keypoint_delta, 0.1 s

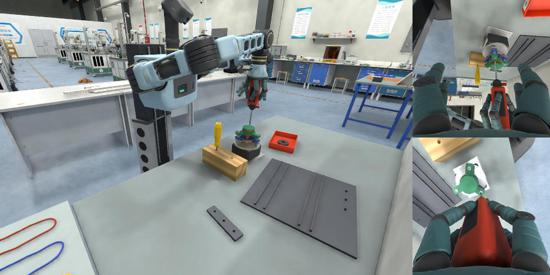R 211 199 809, 0 100 2, -32 -2 95, 16, tips 19 -15 129, 19 17 130, -19 19 131, -19 -17 130. L 234 221 949, -34 76 -55, 85 0 -52, 112, tips 19 66 131, 19 -66 131, -19 -66 131, -19 67 131. Base. Camera 476, 1 44 90, 100 -2 0

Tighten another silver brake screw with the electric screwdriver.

R486484497497499515507499487t498526485i501458471m501457470r501542470 L498499500501500501501501501t500500499i500500500m500500500r500500501
